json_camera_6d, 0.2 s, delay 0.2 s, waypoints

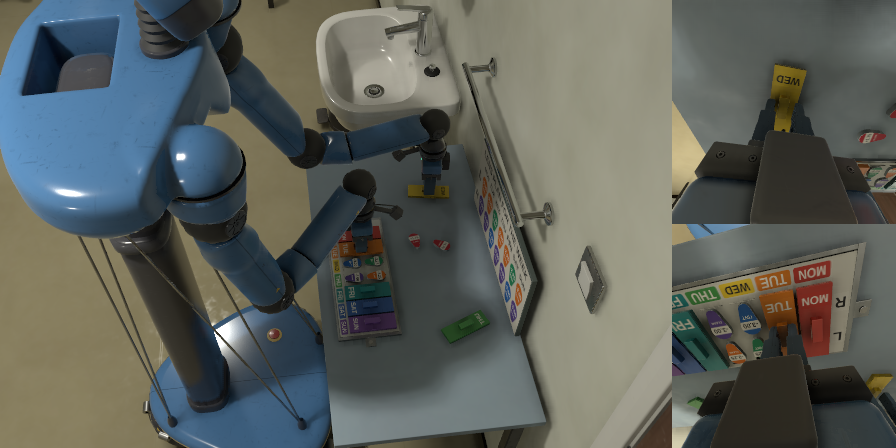R 63 51 1762, 4 62 78, -10 -77 62, 13. L 250 -103 1874, 4 63 78, -7 78 -62, 26. Base. Camera 1440, -4 -62 -78
{"right": {"position": [0.063, 0.051, 1.762], "rotation": [-0.995, 0.100, -0.028, -0.095, -0.775, 0.625], "gripper": 0.013}, "left": {"position": [0.250, -0.103, 1.874], "rotation": [0.997, 0.032, -0.076, -0.072, 0.778, -0.624], "gripper": 0.026}, "base": [0.000, 0.000, 0.000]}

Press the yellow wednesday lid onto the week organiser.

{"right": {"position": [0.063, 0.054, 1.766], "rotation": [-0.995, 0.100, -0.028, -0.095, -0.775, 0.624], "gripper": 0.008}, "left": {"position": [0.250, -0.098, 1.880], "rotation": [0.997, 0.025, -0.071, -0.064, 0.778, -0.625], "gripper": 0.026}, "base": [0.000, 0.000, 0.000]}
